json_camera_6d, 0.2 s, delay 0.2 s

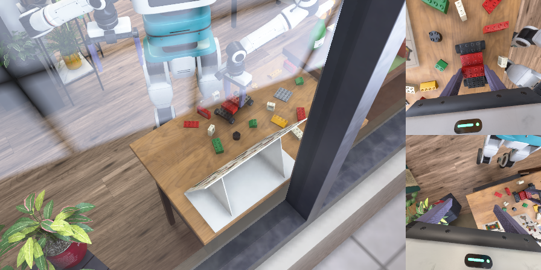R -279 -242 1241, 5 59 81, 98 -17 6, 128. L 133 -149 1532, 5 59 81, -75 -51 42, 63. Base. Camera 1215, -5 -59 -81
{"right": {"position": [-0.279, -0.242, 1.241], "rotation": [-0.174, -0.789, 0.589, 0.983, -0.169, 0.064], "gripper": 0.128}, "left": {"position": [0.133, -0.149, 1.532], "rotation": [-0.662, 0.625, -0.415, -0.748, -0.513, 0.421], "gripper": 0.063}, "base": [0.000, 0.000, 0.000]}

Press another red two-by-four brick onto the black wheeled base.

{"right": {"position": [-0.279, -0.242, 1.241], "rotation": [-0.174, -0.789, 0.589, 0.983, -0.169, 0.064], "gripper": 0.128}, "left": {"position": [0.131, -0.139, 1.542], "rotation": [-0.662, 0.623, -0.416, -0.748, -0.512, 0.422], "gripper": 0.053}, "base": [0.000, 0.000, 0.000]}
